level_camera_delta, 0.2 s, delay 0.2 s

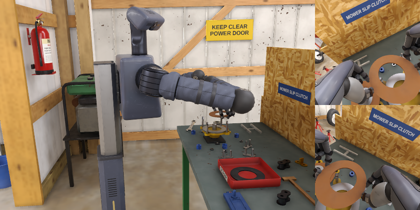R 340 407 1361, -5 97 25, 100 3 7, 5, tips 15 32 125, 15 62 126, 6 44 75, -10 40 66, -21 39 59. L 332 407 1502, -1 97 -26, -100 -3 -6, 6, tips 15 -32 124, 15 -62 126, 6 -44 74, -10 -40 66, -21 -39 59. Base. Camera 553, -1 24 97, 100 3 0

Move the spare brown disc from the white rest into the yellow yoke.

R460507478500500501498t505501499i500499499m500500500r500500500l500500500 L460507473499501501499t501500500i500502500m500500498r500500499l500500499 B500500500
